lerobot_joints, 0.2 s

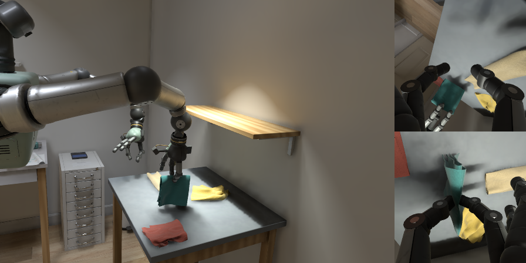R joints 107 19 -114 83 -65 23 65, 597 -66 138, -1 17 -99, -2 99 17, 0, tips 0 -15 145, 23 77 145, 0 3 147, -23 78 145. L joints 109 54 -123 94 -57 42 -14, 511 249 119, -18 -54 -82, 81 39 -44, 30, tips 0 25 145, 23 -102 129, 0 -23 146, -23 -103 129. Torso joints 702. Base. Camera 227 -1034 560, 42 88 -22, 91 -41 7
{"right_j1.pos": 107.4, "right_j2.pos": 19.0, "right_j3.pos": -113.9, "right_j4.pos": 82.6, "right_j5.pos": -64.9, "right_j6.pos": 23.4, "right_j7.pos": 64.6, "right_grip.pos": 0, "right_thumb_x.pos": 0.0, "right_thumb_y.pos": -15.3, "right_thumb_z.pos": 144.8, "right_index_x.pos": 23.0, "right_index_y.pos": 77.2, "right_index_z.pos": 145.3, "right_middle_x.pos": 0.0, "right_middle_y.pos": 2.6, "right_middle_z.pos": 146.6, "right_ring_x.pos": -23.0, "right_ring_y.pos": 77.5, "right_ring_z.pos": 145.2, "left_j1.pos": 108.6, "left_j2.pos": 54.2, "left_j3.pos": -123.3, "left_j4.pos": 93.7, "left_j5.pos": -56.7, "left_j6.pos": 41.6, "left_j7.pos": -14.4, "left_grip.pos": 24, "left_thumb_x.pos": 0.0, "left_thumb_y.pos": 25.0, "left_thumb_z.pos": 144.8, "left_index_x.pos": 23.0, "left_index_y.pos": -102.2, "left_index_z.pos": 129.1, "left_middle_x.pos": 0.0, "left_middle_y.pos": -23.0, "left_middle_z.pos": 146.4, "left_ring_x.pos": -23.0, "left_ring_y.pos": -102.7, "left_ring_z.pos": 129.0, "t1.pos": 701.7, "forward.pos": 0.0, "left.pos": 0.0, "turn_left.pos": 0.0}

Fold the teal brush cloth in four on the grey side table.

{"right_j1.pos": 105.9, "right_j2.pos": 22.7, "right_j3.pos": -113.8, "right_j4.pos": 80.2, "right_j5.pos": -61.9, "right_j6.pos": 25.4, "right_j7.pos": 60.0, "right_grip.pos": 0, "right_thumb_x.pos": 0.0, "right_thumb_y.pos": 10.0, "right_thumb_z.pos": 131.3, "right_index_x.pos": 23.0, "right_index_y.pos": 77.7, "right_index_z.pos": 145.3, "right_middle_x.pos": 0.0, "right_middle_y.pos": -34.7, "right_middle_z.pos": 119.1, "right_ring_x.pos": -23.0, "right_ring_y.pos": 77.4, "right_ring_z.pos": 145.3, "left_j1.pos": 108.6, "left_j2.pos": 54.2, "left_j3.pos": -123.3, "left_j4.pos": 93.7, "left_j5.pos": -56.8, "left_j6.pos": 41.6, "left_j7.pos": -14.4, "left_grip.pos": 24, "left_thumb_x.pos": 0.0, "left_thumb_y.pos": 25.5, "left_thumb_z.pos": 144.6, "left_index_x.pos": 23.0, "left_index_y.pos": -102.3, "left_index_z.pos": 129.1, "left_middle_x.pos": 0.0, "left_middle_y.pos": -22.9, "left_middle_z.pos": 146.5, "left_ring_x.pos": -23.0, "left_ring_y.pos": -102.7, "left_ring_z.pos": 129.2, "t1.pos": 701.7, "forward.pos": -0.1, "left.pos": 0.1, "turn_left.pos": 0.0}
